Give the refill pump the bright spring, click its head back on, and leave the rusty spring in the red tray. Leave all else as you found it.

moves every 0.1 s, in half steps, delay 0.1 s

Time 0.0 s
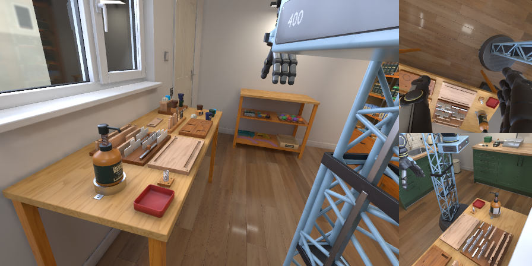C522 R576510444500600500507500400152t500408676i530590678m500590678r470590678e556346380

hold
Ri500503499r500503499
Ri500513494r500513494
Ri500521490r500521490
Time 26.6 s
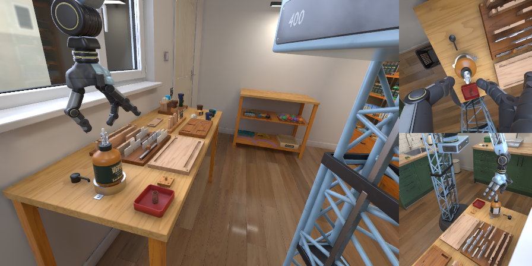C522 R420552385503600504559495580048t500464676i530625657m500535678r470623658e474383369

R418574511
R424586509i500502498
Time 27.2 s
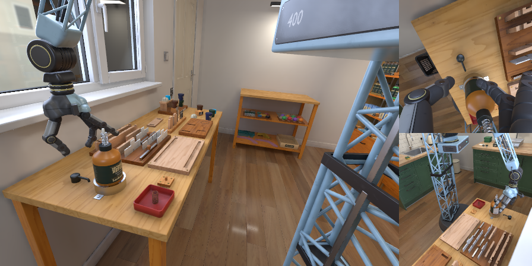C522 R398579388504600503559495580048t500464676i530622660m500535678r470625657e459414372

R466600502i500503497e469604497
R481582505e480580497
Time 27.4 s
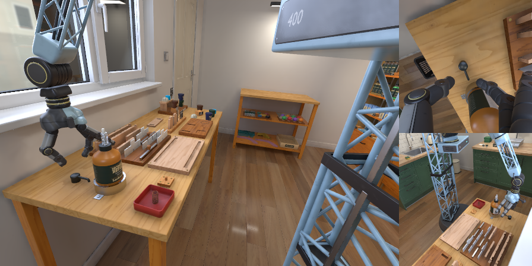C522 R395589388504600503559495580048t500464676i530622660m500535678r470625657e456425372

R492560502e488556497
R497530501
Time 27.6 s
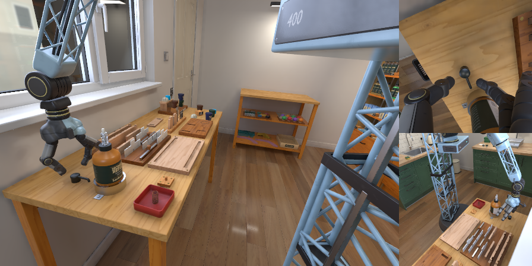C522 R393594389504600503559495580048t500464676i530621660m500535678r470625657e455429372

hold
R500500500i500503497
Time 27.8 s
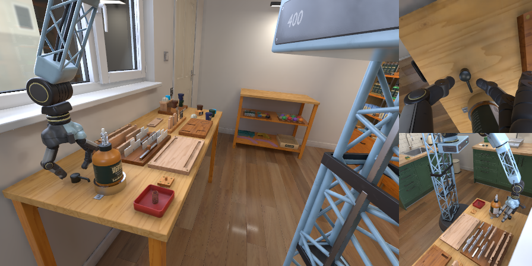C522 R393597389503600504559495580048t500464676i530621660m500535678r470625657e454432372

hold
hold
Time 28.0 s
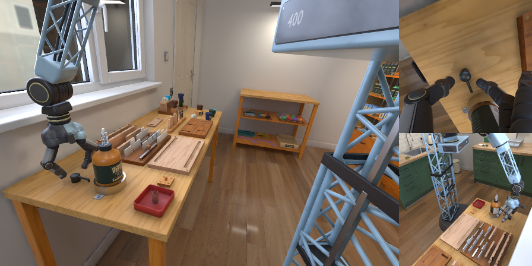C522 R393597389503600504559495580048t500464676i530620661m500535678r470625657e454432372

Ri500503497
R500504500t500503500i500505496m500497500
R501514503t500505500m500495500
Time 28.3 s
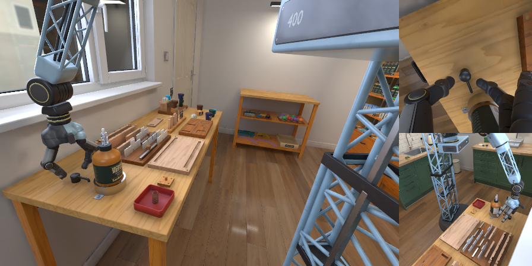C522 R393597389503600504559495580048t500464676i530620661m500535678r470625657e454432371

R501524503
R501528503t500505500m500496500
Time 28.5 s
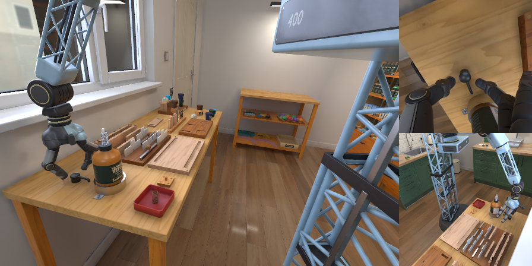C522 R393599389503600504559495580042t500466676i530622660m500532678r470625657e454433372

R499528502t500505500m500496500
R500526500t500505500m500496500
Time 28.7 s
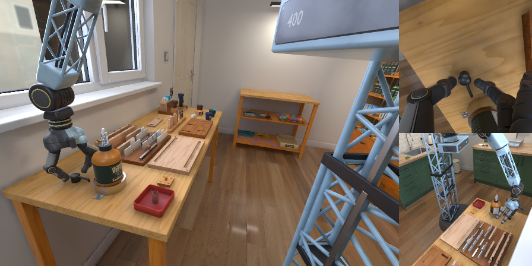C522 R393603389503600504559495580036t500469676i530623659m500529678r470625657e454437372

R500520500t500505500m500496500
R500508500t500505500m500496500
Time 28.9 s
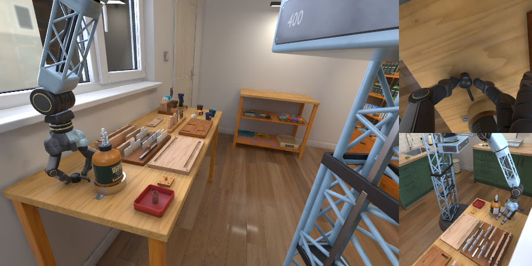C522 R393605389503600504559495580032t500472676i530623659m500527678r470625657e454439371

Rt500505500m500496500
Rt500505500m500496500
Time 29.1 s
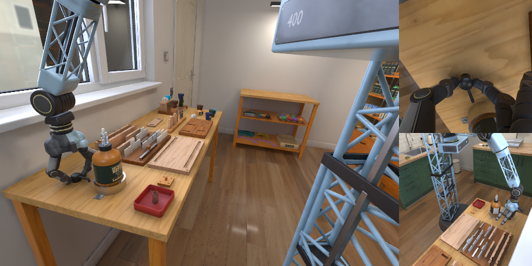C522 R393605389503600504559496580028t500474676i530623659m500525678r470625657e453440371

Rt500505498i500501499m500491497r500499501
Rt500517493i500498501m500473489r500496504
